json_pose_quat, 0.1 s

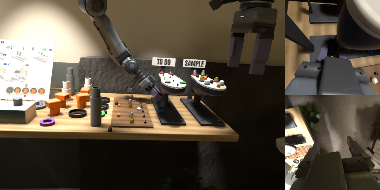R 525 -101 286, 0 0 -100, 0 -100 0, 94. L 434 457 34, 72 -19 -67, -25 -97 0, 32. Base. Camera 239 -600 345, 10 96 -27, 99 -8 6
{"right": {"position": [0.525, -0.101, 0.286], "rotation": [0.000, 1.000, 0.000, 0.000], "gripper": 0.094}, "left": {"position": [0.434, 0.457, 0.034], "rotation": [0.054, 0.906, -0.116, 0.404], "gripper": 0.032}, "base": [0.000, 0.000, 0.000]}

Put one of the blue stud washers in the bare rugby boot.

{"left": {"position": [0.436, 0.456, 0.032], "rotation": [0.054, 0.906, -0.116, 0.403]}}
